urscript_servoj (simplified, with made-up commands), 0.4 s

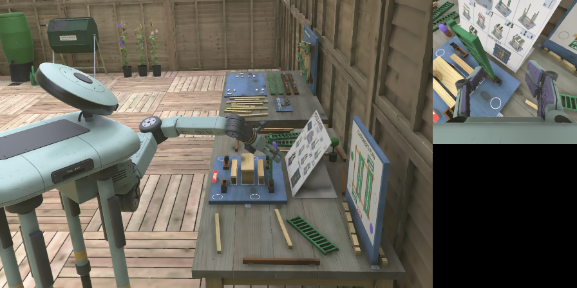R joints -37 107 77 107 113 76 -66, 831 -190 216, 73 -14 -67, -19 -98 0, 83. Torso joints 616. Base. Camera -473 -1183 962, 65 65 -39, 69 -72 -4
servoj([-0.6384, 1.8594, 1.3392, 1.8688, 1.9699, 1.3178, -1.1464])
rq_move(78)
set_torso([0.616])
set_base([0.000, 0.000, 0.0000])

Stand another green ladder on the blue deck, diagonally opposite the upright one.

servoj([-0.4100, 1.9097, 1.4089, 1.6992, 1.8537, 1.5401, -1.3551])
set_base([0.000, 0.000, 0.0001])
